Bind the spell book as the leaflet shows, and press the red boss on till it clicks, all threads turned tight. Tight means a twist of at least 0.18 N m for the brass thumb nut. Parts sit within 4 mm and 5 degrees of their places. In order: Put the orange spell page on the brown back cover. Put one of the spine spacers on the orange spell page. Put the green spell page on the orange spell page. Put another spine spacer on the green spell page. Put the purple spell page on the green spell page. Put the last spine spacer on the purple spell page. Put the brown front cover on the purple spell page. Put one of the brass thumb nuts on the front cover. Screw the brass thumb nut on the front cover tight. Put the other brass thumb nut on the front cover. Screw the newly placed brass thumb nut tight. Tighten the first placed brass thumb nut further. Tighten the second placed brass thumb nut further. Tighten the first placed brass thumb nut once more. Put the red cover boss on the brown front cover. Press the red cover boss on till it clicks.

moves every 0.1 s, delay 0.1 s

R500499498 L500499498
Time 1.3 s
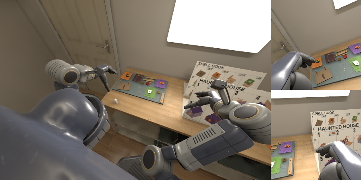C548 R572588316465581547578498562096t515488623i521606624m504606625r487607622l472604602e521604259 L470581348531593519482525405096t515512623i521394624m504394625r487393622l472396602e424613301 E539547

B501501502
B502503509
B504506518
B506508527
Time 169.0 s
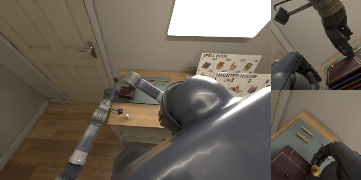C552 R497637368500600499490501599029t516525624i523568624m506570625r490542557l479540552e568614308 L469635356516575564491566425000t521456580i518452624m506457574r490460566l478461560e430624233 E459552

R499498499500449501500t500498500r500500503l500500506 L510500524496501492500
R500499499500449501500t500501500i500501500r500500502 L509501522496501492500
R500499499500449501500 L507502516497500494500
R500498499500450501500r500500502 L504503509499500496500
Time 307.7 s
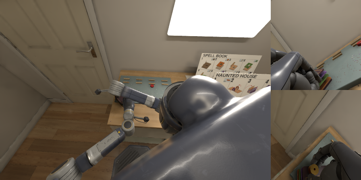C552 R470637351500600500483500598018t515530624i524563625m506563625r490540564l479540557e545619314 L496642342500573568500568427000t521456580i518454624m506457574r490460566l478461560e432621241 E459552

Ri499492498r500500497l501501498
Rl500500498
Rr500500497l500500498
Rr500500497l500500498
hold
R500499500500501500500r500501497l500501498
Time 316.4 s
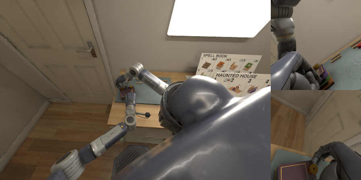C552 R478636367501600500405501532035t515522624i524572625m506572625r490540566l479539559e565607320 L499642349500573568500568427000t521456580i518454624m506457574r490460566l478461560e434617248 E459552

R499499498500498500500
hold
R500500499t500504500i500496500m500496500
R500502499t500508500i500492500m500492500
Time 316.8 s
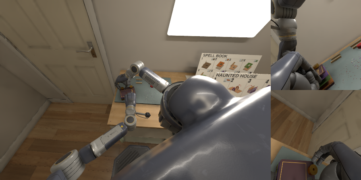C552 R478636367500600500404500527035t515522624i524572625m506572625r490540566l479539559e565607320 L499642349500573568500568427000t521456580i518454624m506457574r490460566l478461560e434617248 E459552

R500503499t500505499i499498499m500497499
R499502499t500501500i500498500m500497500
R499501498t500503500i500496500m500495500
R500500498t500502501i500497501m500496501
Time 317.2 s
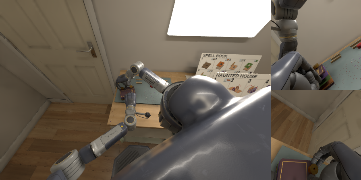C552 R478637367500600500404500528025t515527624i524568625m506567625r490540566l479539559e564607320 L499642349500573568500568427000t521456580i518454624m506457574r490460566l478461560e434617248 E459552

Rt500503500i500496500m500496500
Rt499500500i500499500m500498499
R500500499500503500500t500508498i499496499m500495498r500501499l500501499
R500500498500520500500t501515495i499492497m500491496r500500497l501500498e500506493
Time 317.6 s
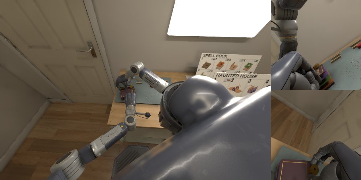C552 R478637367500600500404500528020t515529624i524564626m506564626r490540566l479539559e564608319 L499642349500573568500568427000t521456580i518454624m506457574r490460566l478461560e434617248 E459552

R500500498500539500500t502519494i499491497m500490496l501501497
R500499498500547500500t503515496i499493498m500491497r500500497
R499499498500548500500t503516495m499490496r500500497l501500497
R499499498500549500500t503517495i498493498r500500497l500500498
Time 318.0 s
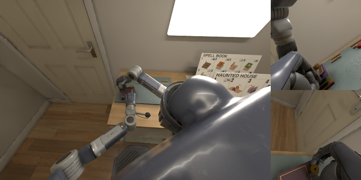C552 R478637366500600500434500575017t514531624i524563625m507564625r490540562l479540556e559615314 L499641349500573568500568427000t521456580i518454624m506457574r490460566l478461560e434617248 E459552

R499499498500549500500r500500497l500500498e467508506
R499499498500549499500t503518494i499491497m500489496r500500497l500500498
R499500499500546499500m500490496l500501498
R500501498500529499500r500501498l500501498
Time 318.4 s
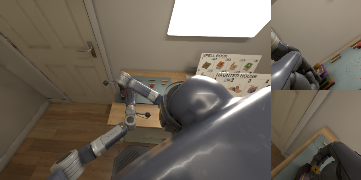C552 R477637366499600500501500600009t517537622i523559624m506564626r490540559l479539554e544617318 L499641349500573568500568427000t521456580i518454624m506457574r490460566l478461560e434617248 E459552

R501502499
Rt498491504i500504502m500493498r500500508l501499507
Rt498497503i499501501m500489496r499500506l501499505
Rt499505499i499497499m500486494r499501502l501500502
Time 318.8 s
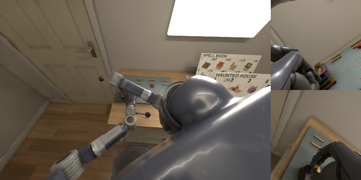C552 R477636367500600499518501598008t517539621i524559624m506566627r491540562l479539556e541617319 L499641349500573568500568427000t521456580i518454624m506457574r490460566l478461560e434617249 E459552

R500503499501500500500t500510497r500500497
Rt500508498i499496499m500489496r500500497l501501498
Rt497503499i500499500r500500497l500501498
Rt498501500m500493498
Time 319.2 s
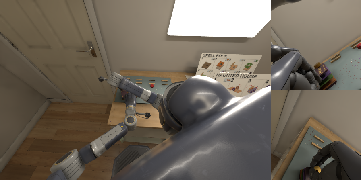C552 R477636367500600500518500598003t519541621i523556624m506564626r490540561l479540555e541617319 L499641349500573568500568427000t521456580i518454624m506457574r490460566l478461560e434617248 E459552

Rt499500500m500498499r500500501l500499500
Rt500499500i500501500m500501500l500499501
Rt500498500i500503500m500502500
Rt500496501i500504500m500503500l501500501
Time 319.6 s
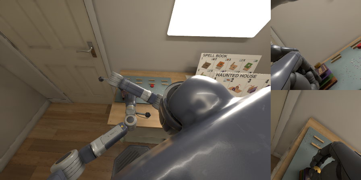C552 R477636367499600500518500598007t519539621i523557624m506566626r490540561l478540555e541617319 L499641349500573568500568427000t521456580i518454624m506457574r490460566l478461560e434617249 E459552

Rt498488502i500511501m500507499r500500502l501500502
Rt497487503i500511502r500500503l501499503
Rt497488502i500510501m500504499r500500504
Rt498492501l501500502
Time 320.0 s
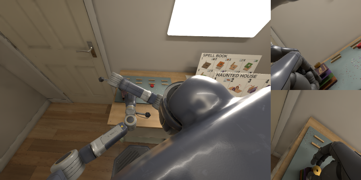C552 R477637366500600500518500598027t517528624i523568625m506572626r490540563l478539558e541617318 L499641349500573568500568427000t521456580i518454624m506457574r490460566l478461560e434617248 E459552

R500499498
Ri500501500l500500501
hold
hold
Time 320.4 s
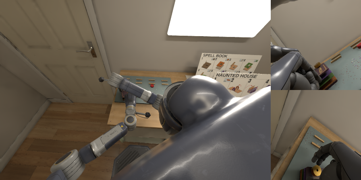C552 R477637366500600500518500598035t516522624i523572625m506573625r490540566l479539559e542617318 L499641349500573568500568427000t521456580i518454624m506457574r490460566l478461560e434617248 E459552

hold
R500498498i500501500
R498496497
R497495497500496500500
R498496498500479500500e517498498
R500498498500463500500e531499492
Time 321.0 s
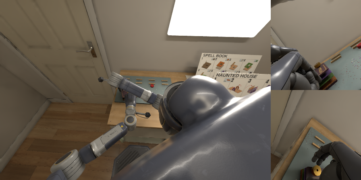C552 R476636366500600500504500600035t516522624i523572625m506573625r490540566l479539559e544617318 L499641349500573568500568427000t521456580i518454624m506457574r490460566l478461560e435617248 E459552

R502499499500457500500
R501500499500456500500e532496492
R500499499500455500500
R501499499500459501500
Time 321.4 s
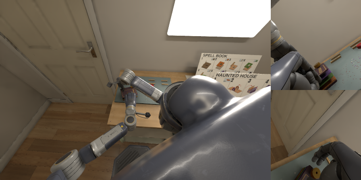C552 R476636366501600500442501581035t516522624i523572625m506573625r490540566l479539559e558615315 L499642349500573568500568427000t521456580i518454624m506457574r490460566l478461560e434617248 E459552

R501499499501476501500
hold
hold
R500499499
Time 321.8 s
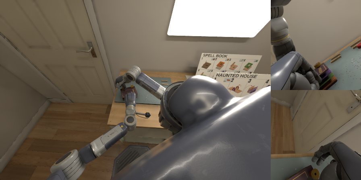C552 R477636366500600501426500567035t516522624i523572625m506573625r490540566l479539559e561613315 L499642349500573568500568427000t521456580i518454624m506457574r490460566l478461560e434617248 E459552

R503499500 L501499498
R506499500499500500500e505497500 L502499497
R507500500e506498499 L505499498
R506501500 L507500499
R503502499 L506500501
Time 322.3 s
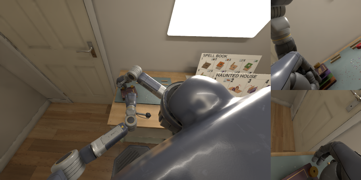C552 R479636366500600500426500567035t516522624i523572625m506573625r490540566l479539559e563613314 L500642348500573568500568427000t521456580i518454624m506457574r490460566l478461560e435617249 E459552

R501502498 L505499502
R500502498
R500501499 L500499500
hold
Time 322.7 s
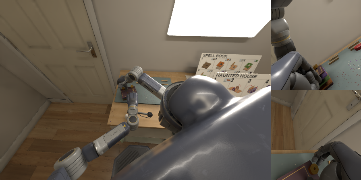C552 R480637366500600500426500567035t516522624i523572625m506573625r490540566l479539559e563613313 L502642349500573568500568427000t521456580i518454624m506457574r490460566l478461560e437616250 E459552

hold
hold
Rt499507500i500493500m500492500
Rt499510500i500489500m500489500
Rt500504500i500495500m500495500
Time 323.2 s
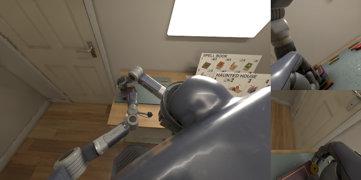C552 R480637366500600500426500567024t515527624i523567625m506567626r490540566l479539559e563613313 L502642350500573568500568427000t521456580i518454624m506457574r490460566l478461560e437616250 E459552

Rt501505499i500499500m500498499
Rt501511496i499497498m500496497r500500497l501500498
Rt502519494i499492497m500491496
Ri499492498l501500497
Rm500491497r500500497l501500497
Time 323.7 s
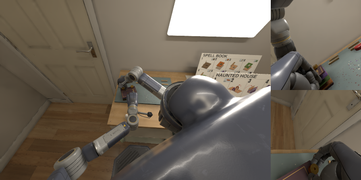C552 R480638366500600500426500567017t516532623i523564624m506564624r490540563l479539557e563613313 L502642349500573568500568427000t521456580i518454624m506457574r490460566l478461560e436616250 E459552

hold
Rt501517495i499492498m500491497r500500497l500500498
Rt501518494i499491497r500500497l500500498
Rt501519494m500490496l500500498
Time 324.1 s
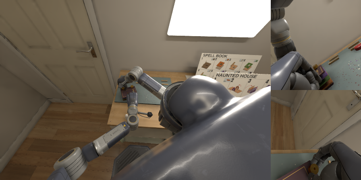C552 R480637366500600500426500567017t516532623i523564625m506564625r491540560l479539554e563613313 L502642349500573568500568427000t521456580i518454624m506457574r490460566l478461560e437616250 E459552

R499499498500511500500r499501497l500501498
R499499498500531500500
R499499498501534500500 L500499499
R500499498501519500500t504519493m499489496r500501499l500501499
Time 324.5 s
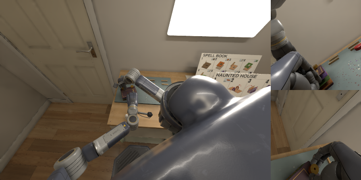C552 R479638366500600500452500588016t512532623i524563624m507564625r490541557l479540552e557617311 L502642350500573568500568427000t521456580i518454624m506457574r490460566l478461560e437616250 E459552

hold
R500499499500501500500t504516494i498492498r500502499
R500499499t502512497i499494499m500493498l500501499
Rt502512496
